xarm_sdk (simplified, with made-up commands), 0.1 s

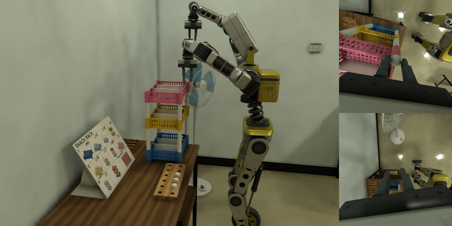R 408 -317 642, 4 -20 -98, -98 -19 0, 27. L 399 21 435, 0 13 -99, -100 3 0, 31. Base. Camera 168 1943 867, 17 -93 -32, -98 -17 -1
right.set_servo_cartesian([408.2, -316.6, 642.0, -179.7, -11.6, -78.8])
right.set_gripper_position(208)
left.set_servo_cartesian([399.4, 21.1, 434.8, 179.9, 7.5, -91.5])
left.set_gripper_position(241)
base.move(0.0, 0.0, 0.0)

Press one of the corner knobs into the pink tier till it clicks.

right.set_servo_cartesian([409.0, -316.3, 642.4, -179.8, -11.6, -78.8])
left.set_servo_cartesian([399.8, 21.8, 436.0, 179.7, 7.6, -91.6])
left.set_gripper_position(332)
base.move(0.0, 0.1, 0.0)
